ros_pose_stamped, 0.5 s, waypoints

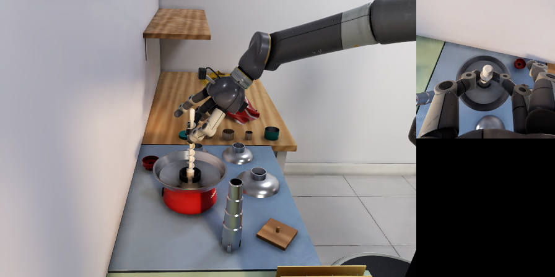R 793 -1 217, 63 11 -77, 19 -98 1, 16, tips 0 -21 176, 30 94 176, 0 18 177, -30 94 176. Base. Camera 782 826 628, -3 -89 -46, -100 2 4
pose: {position: {x: 0.7927, y: -0.0008, z: 0.2175}, orientation: {x: -0.936, y: -0.092, z: -0.340, w: 0.026}}
gripper: {position: 0.0158}
thumb: {thumb_x: 0.0000, thumb_y: -0.0207, thumb_z: 0.1756}
index: {index_x: 0.0303, index_y: 0.0943, index_z: 0.1758}
middle: {middle_x: 0.0000, middle_y: 0.0184, middle_z: 0.1775}
ring: {ring_x: -0.0303, ring_y: 0.0943, ring_z: 0.1759}
base: {forward: 0.0000, left: 0.0000, turn_left: 0.000}

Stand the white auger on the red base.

pose: {position: {x: 0.7921, y: -0.0009, z: 0.2051}, orientation: {x: -0.935, y: -0.092, z: -0.340, w: 0.026}}
gripper: {position: 0.0009}
thumb: {thumb_x: 0.0000, thumb_y: -0.0073, thumb_z: 0.1708}
index: {index_x: 0.0303, index_y: 0.0944, index_z: 0.1758}
middle: {middle_x: 0.0000, middle_y: -0.0025, middle_z: 0.1693}
ring: {ring_x: -0.0303, ring_y: 0.0944, ring_z: 0.1758}
